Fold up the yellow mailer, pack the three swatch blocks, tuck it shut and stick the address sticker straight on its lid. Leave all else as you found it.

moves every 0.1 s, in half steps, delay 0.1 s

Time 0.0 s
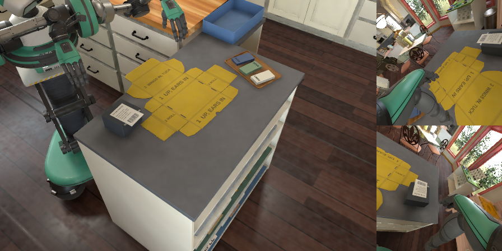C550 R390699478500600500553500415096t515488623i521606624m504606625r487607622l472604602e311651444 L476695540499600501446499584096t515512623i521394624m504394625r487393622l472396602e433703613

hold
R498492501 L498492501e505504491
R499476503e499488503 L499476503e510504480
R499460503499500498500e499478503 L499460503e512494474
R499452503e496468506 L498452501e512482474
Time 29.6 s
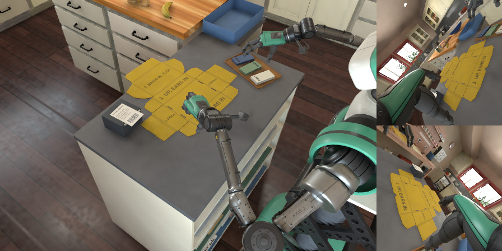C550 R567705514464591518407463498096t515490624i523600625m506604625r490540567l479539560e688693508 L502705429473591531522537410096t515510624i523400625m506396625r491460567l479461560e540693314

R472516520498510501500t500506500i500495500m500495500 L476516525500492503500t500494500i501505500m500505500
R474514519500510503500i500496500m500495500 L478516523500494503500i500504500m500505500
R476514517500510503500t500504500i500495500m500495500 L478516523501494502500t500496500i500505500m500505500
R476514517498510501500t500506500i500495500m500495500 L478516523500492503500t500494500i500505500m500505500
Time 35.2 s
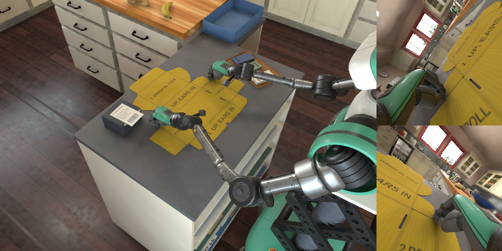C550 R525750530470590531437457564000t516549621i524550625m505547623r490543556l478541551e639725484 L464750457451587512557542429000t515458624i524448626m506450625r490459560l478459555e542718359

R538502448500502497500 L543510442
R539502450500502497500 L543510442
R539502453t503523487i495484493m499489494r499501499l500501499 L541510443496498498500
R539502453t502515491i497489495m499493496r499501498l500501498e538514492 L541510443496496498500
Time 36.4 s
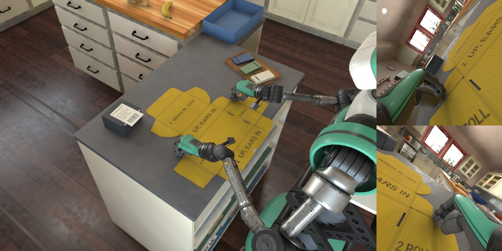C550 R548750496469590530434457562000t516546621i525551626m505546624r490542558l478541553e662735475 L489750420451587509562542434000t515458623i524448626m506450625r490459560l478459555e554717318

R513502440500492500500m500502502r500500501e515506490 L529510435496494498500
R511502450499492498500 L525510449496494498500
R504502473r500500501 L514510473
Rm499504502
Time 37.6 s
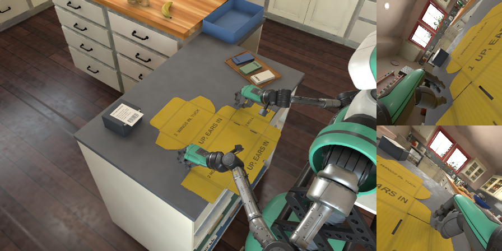C550 R550744484468591527430458557012t514531623i526557627m504559627r490541562l478540557e663736474 L494744407452588506566540437034t514479628i527428629m508430629r490459563l478459556e555705305

R511466473490488485500t500494500i498507497m501508498r500500502 L494462521516500479500i497483496m498484496
R514484460488484479500t500498501i498504498m501502499l500499501 L490478526523502474500r500500501l501502502
R516498456485482476500t500500501r500500501 L489490527524502473500
R516500456485482476500 L487494526524502473500l500501501
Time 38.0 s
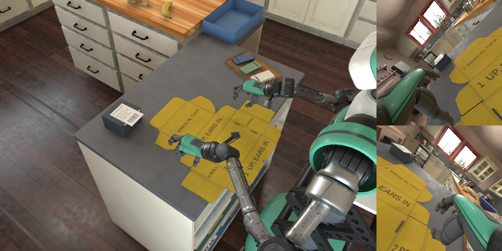C550 R552737478476595520422469554043t514517623i525574626m505576626r490540565l478540559e658735475 L492736411466592517571537441096t515512623i524394624m506394625r490460566l478460558e551702307

R516504456485482476500 L487494526524502473500l500500501
R514504457485482476500l501500500 L489494527524500473500
R514504457485482476500t501501501m501499500 L489496527524500473500
R513502466488486482500 L489498527523502474500
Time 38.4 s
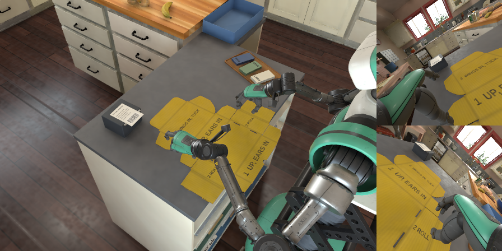C550 R556737468492599507411490545044t514517624i524576626m506576626r490540566l478539559e653735475 L490734418486593533578531446096t515512623i524394624m506394625r490460566l478461560e549704310

R506500482 L489496527523502474500
R502500496497498497500 L489496527524500473500
L489496527523500471500
L489498527523502471500
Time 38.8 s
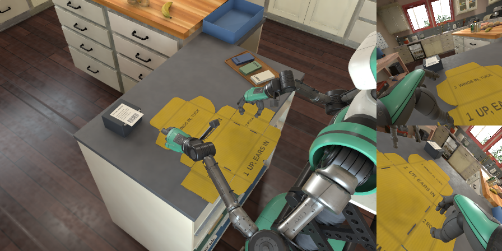C550 R558738463500600501408500539043t515518625i524576626m507575626r490540566l479539559e650735474 L489733425505587549584523451096t515512623i523394624m506394625r490460566l479461560e547707314

L489498527523502474500
L489498527523500474500
L489498527524500473500
L490498526524502473500
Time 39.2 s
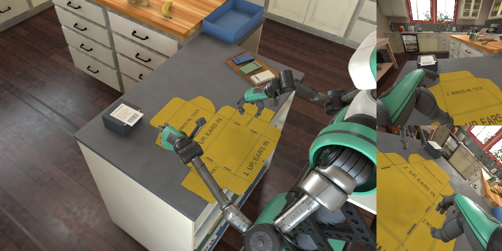C550 R558738463500600500408500539043t515518625i524576626m507575626r490540566l479539559e650734474 L487732431523574563587513453096t515512623i523394624m506394625r490460566l479461560e546710321

L492498528523502474500
L490500529523500474500
L490500529524500473500
L490498529524500473500
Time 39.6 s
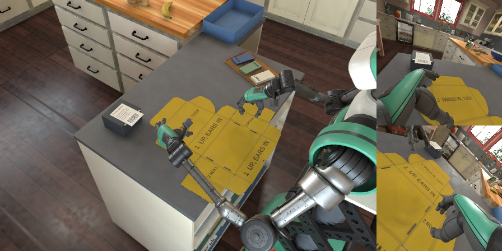C550 R558738463500600501408500539043t515518625i524576626m507575626r490540566l479539559e650734474 L485732438537556574589503454096t515512623i523394624m506394625r490460566l479461560e545715329

L492500528523500474500
L492500528521500472500
L490500529523502471500
L490500529524502473500
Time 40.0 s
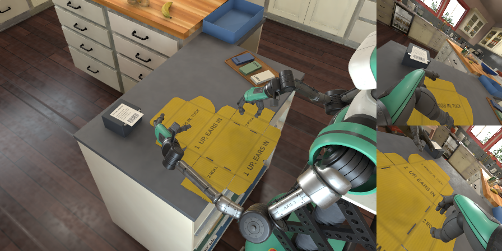C550 R558738463500600501408500539043t515518625i524576626m507575626r490540566l479539559e650735474 L483730444547533582588492453096t515512623i523394624m506394625r490460566l479461560e546720339

L493502529523500474500
L493500523518500478500
L497500513
hold
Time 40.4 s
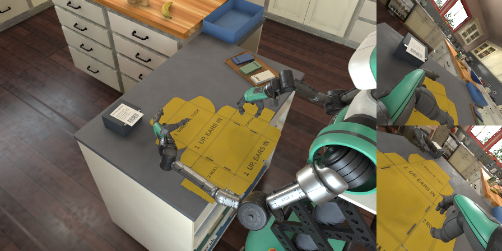C550 R558738463500600500408500539043t515518625i524576626m507575626r490540566l479539559e650735474 L481730451552510585585483450096t515512623i523394624m506394625r490460566l479461560e546723349

hold
hold
hold
B498504500
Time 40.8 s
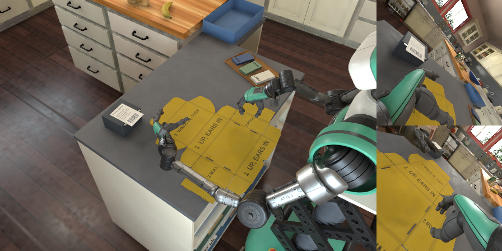C550 R558738463500600500408500539043t515518625i524576626m507575626r490540566l479539559e650734474 L481730451552509585585482450096t515512623i523394624m506394625r490460566l479461560e546723350

B493512501
B488522502
B485530503
B482535503
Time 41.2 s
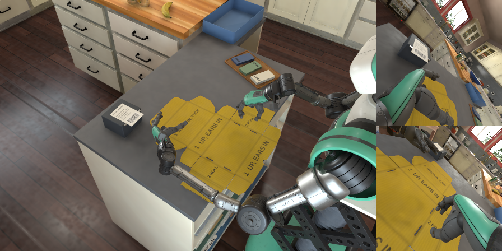C550 R557738456500600500408500539043t515518625i524576626m507575626r490540566l479539559e649735468 L480730444552509585585482450096t515512623i523394624m506394625r490460566l479461560e546723344

L499500496502500499500 B481537502
B481536502
B483532502
B487526502
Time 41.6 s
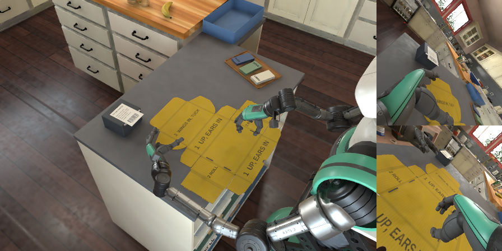C550 R553738437500600501407500538043t515518625i524576626m507575626r490540566l479539559e645735451 L476730424551508586585482451096t515512623i523394624m506394625r490460566l479461560e543723326

B491518502
B496508501
L501500507
hold
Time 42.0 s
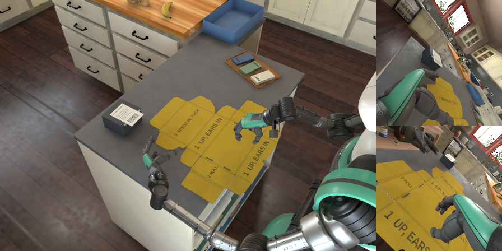C550 R552738429500600501407500538043t515518625i524576626m507575626r490540566l479539559e643735442 L475730416551508586585482451096t515512623i523394624m506394625r490460566l479461560e542723316

hold
hold
hold
hold
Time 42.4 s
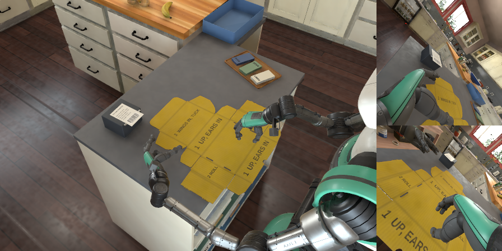C550 R552738430500600500407500538043t515518625i524576626m507575626r490540566l479539559e643735442 L475730417551508586585482451096t515512623i523394624m506394625r490460566l479461560e542723317

hold
hold
hold
hold
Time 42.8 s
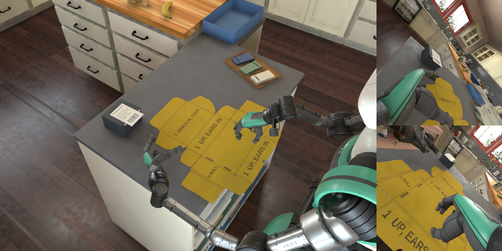C550 R552738430500600500407500538043t515518625i524576626m507575626r490540566l479539559e643735442 L475730417551508586585482451096t515512623i523394624m506394625r490460566l479461560e542723316

hold
E501510
E502526
E503539
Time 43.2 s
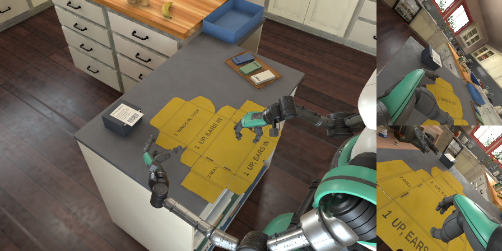C550 R552738430500600500407500538043t515518625i524576626m507575626r490540566l479539559e643735442 L475730417551508586585482451096t515512623i523394624m506394625r490460566l479461560e542723316

E503536
hold
hold
hold
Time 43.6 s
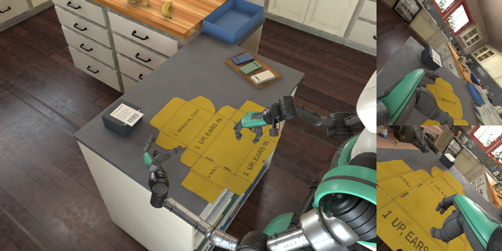C550 R552738430500600500407500538043t515518625i524576626m507575626r490540566l479539559e643735442 L475730417551508586585482451096t515512623i523394624m506394625r490460566l479461560e542723316

hold
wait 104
R502518503500498500500 L506522505500496500500
R505538509 L511542511498492501500
R506546511500496500500 L509530511
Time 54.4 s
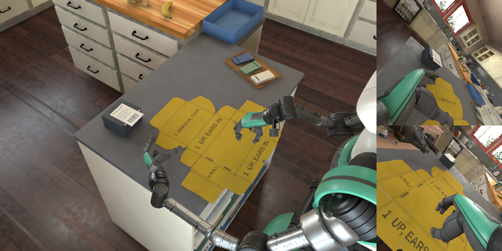C550 R552739430500600501407500537043t515518625i524576626m507575626r490540566l479539559e644735442 L475731417550509586586482452096t515512623i523394624m506394625r490460566l479461560e542724317

R506542511501496502500 L502508503500498500500
R505534506502498503500
R503524500503500508500
R503512498509500515500
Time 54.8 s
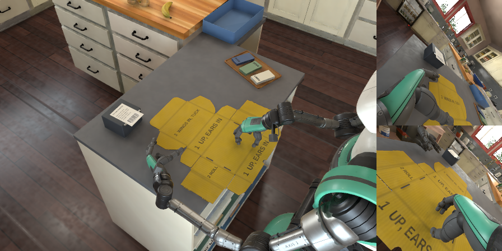C550 R553748432499600501406499535043t515518625i524576626m507575626r490540566l479539559e651736442 L476735418548509587587482454096t515512623i523394624m506394625r490460566l479461560e544725317

R505506496514500522500
R508506497517500525500t500501500
R508508497518500527500
R505510496518500527500t500501500m500500499
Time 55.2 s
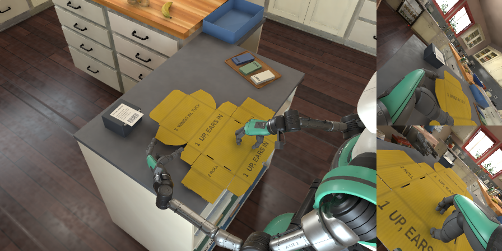C550 R553749432485598510408482534043t515518625i524576626m507575626r490540566l479539559e660736442 L477735418548509587587482454096t515512623i523394624m506394625r490460566l479461560e544725317

R505510496518500524500
R502510499511500514500t500502500
Ri500499500
hold
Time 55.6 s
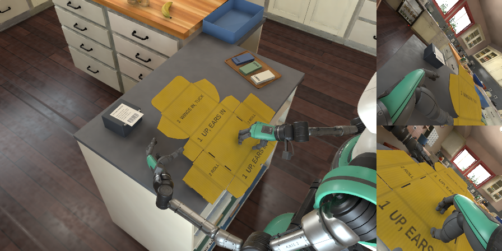C550 R554749431470593521412464530043t514518624i524576626m506575625r490540566l479539559e668736440 L477735418548509587587482454096t515512623i523394624m506394625r490460566l479461560e544725317

hold
Rt501502500i499499500
hold
L497502502
hold
Ri500498499
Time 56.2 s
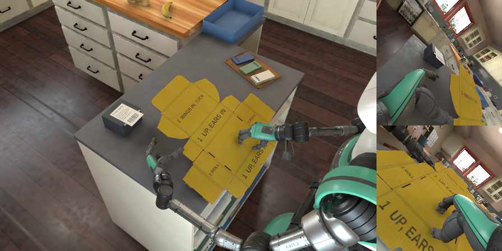C550 R554749431469593521412464530043t514518624i523576626m506575625r490540566l479539559e668736440 L477735418548509587587482454096t515512623i523394624m506394625r490460566l479461560e544725317

Rt502503499
Rt502503500
Ri500501500m500500501
Rt503503500
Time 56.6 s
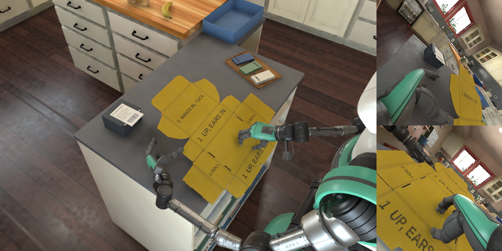C550 R554749431469593521412464530042t514518624i523574625m507575625r490540566l479539559e668736440 L477735418548509587587482454096t515512623i523394624m506394625r490460566l479461560e544725317

hold
Rt503503500
hold
Rm499500500
hold
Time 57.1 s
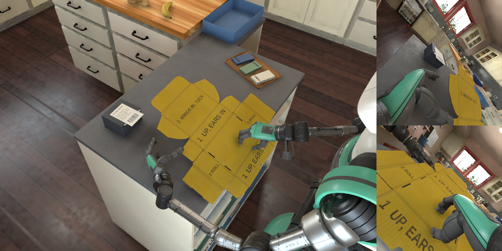C550 R554749431469593521412464530042t514518624i523575625m507575625r490540566l479539559e668736440 L477735418548509587587482454096t515512623i523394624m506394625r490460566l479461560e544725317

hold
hold
Rt504503501
L504502512
